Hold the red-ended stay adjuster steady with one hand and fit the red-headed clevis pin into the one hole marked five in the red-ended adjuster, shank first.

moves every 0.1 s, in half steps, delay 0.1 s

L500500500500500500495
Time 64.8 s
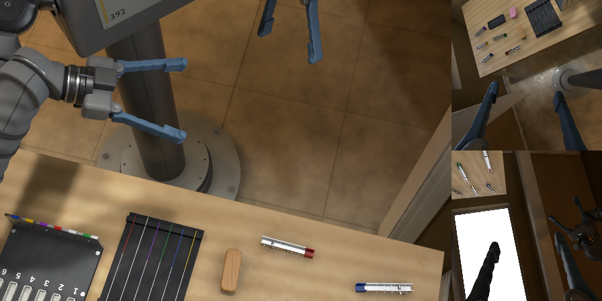C564 R475740390594534502500494600124e365782366 L523767436497591459433529568124e579749510

R500506500 L500504492500496500500
R502514499498498501488 L501510482501490502485
R503526497496498501500 L502522463505482506500
R506540495491496502479 L502532442506472508489
R508552494489496503500 L504542428507462510500
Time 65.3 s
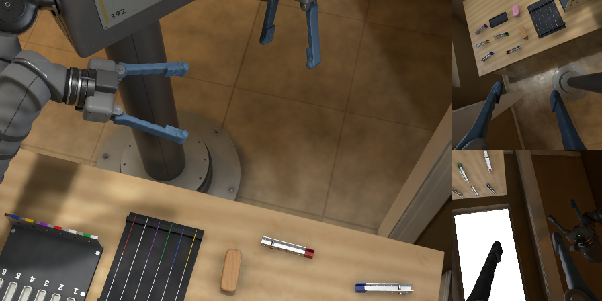C564 R475743390594535503499496600103e364784367 L524770431498592461427526563099e579750506

R510560493487494502490 L503548418507456512489
R511564491487494502500 L504552414507454512500
R511564491487494502490 L505554412505452510489
R509566490484494504500 L506554414505452510500
R509566490484494504488 L505554416504450509489
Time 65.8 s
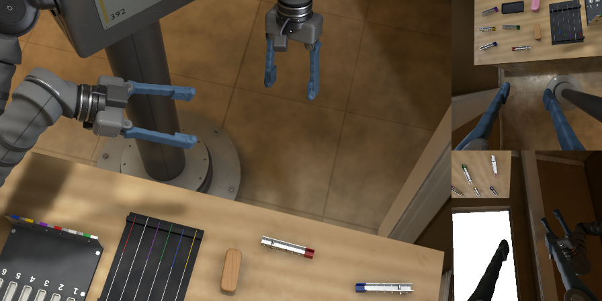C564 R477754389593537503495504600083e360789371 L524778416502594465411517542077e577753494

R511566491484494504500 L507554419504450509500e479516436
R511566491484492504488 L507554419504450509489e478506440
R512564489484492504500 L508554421504450509500e479498444
R512564489482492503486 L508554423504450507488e479498444
R512566487482492503500 L507554425502450507500e476496445
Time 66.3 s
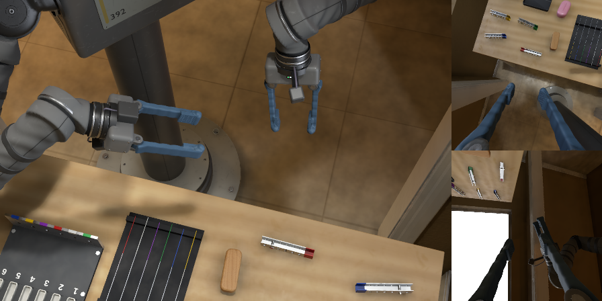C564 R480768386592540504489515598047e355794376 L526790399507595471401509507044e572755478

R512566487482492505485 L508554427502450507489e476498447
R512566487482490505500 L508554429500450506500e475498449
R514562487480490505485 L509552432500450506497e473494449
R514562487480490505500 L509552432501450504500e471496448
R515560485480490505497 L511554434501450504500e469494449
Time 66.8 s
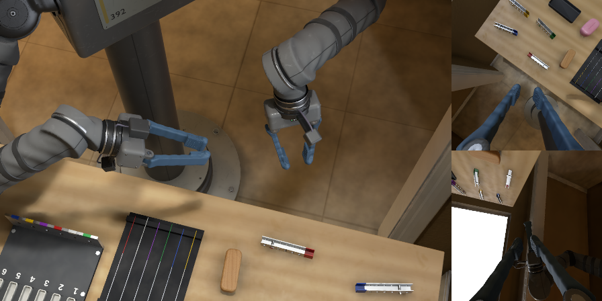C564 R482781384590543504483527595018e352797379 L527800385512596476404505473030e567754468

R513558485480490505500 L510554436501450504500e469498449
R513556485480488505500 L509554438499450504500e466496451
R512552487480488505500 L509552440499450504500e464502450
R512550487480488505500 L510554443497450503500e462506452
R514546487480488503500 L510554445498450501500e462508452
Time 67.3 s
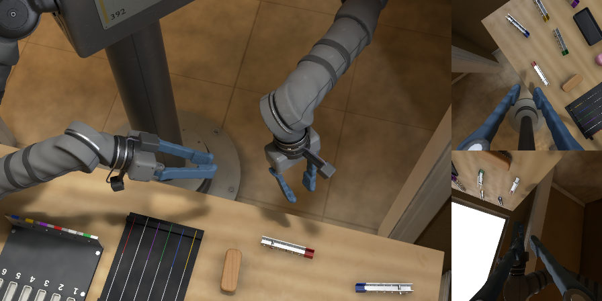C564 R485790381589546505475538589015e352798380 L529810374516597482416503446030e561754459

R515544485480488503500 L511554447498450501500e459512453
R515542485480488503500 L511554449498450501500e456512452
R513540485480490505500 L512554451498450501500e455512454
R512540487480488505500 L512554451496450499500e451514455
R512538487480488505500 L511554453496450499500e449514454
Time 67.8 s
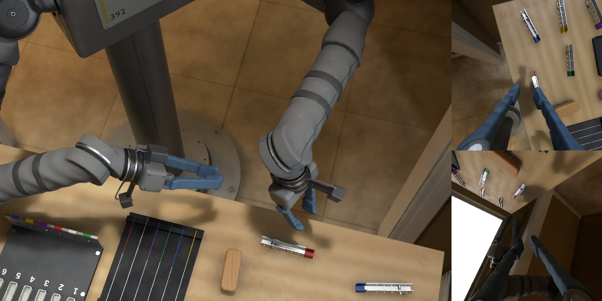C564 R487799379587549506467549581015e353798380 L531821364520597487439502421030e553756450

R512536487482488503500 L510552457496452499500e448512456
R512532487482490503500 L509548461496454499500e449512460
R509526490487492502500 L509540469496462499500
R507520491489494503500 L507530477497472497500
R506512495493496502500 L504520485497482497500
